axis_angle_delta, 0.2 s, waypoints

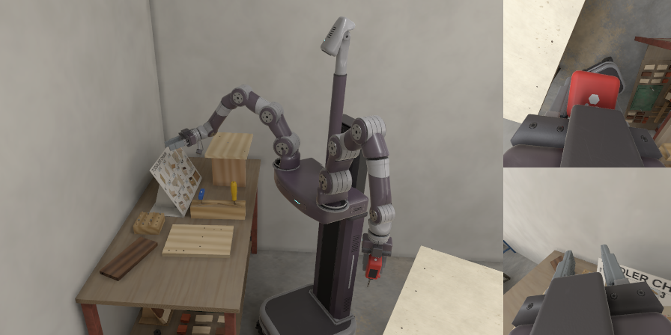R 538 -486 1137, 98 12 -17, 11 -99 -5, 46. L 83 474 971, 0 0 -100, 77 -64 0, 46. Base. Camera 920 1270 1908, -38 -81 -45, -91 42 0

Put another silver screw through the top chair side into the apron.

right position: 2.7 1.7 -4.7; rotation: 0.10 0.84 -0.54 11.2
left position: 0.0 0.0 0.1; rotation: 0.89 -0.46 0.02 0.1; gripper: 3.6
base: 0.0 0.0 0.0
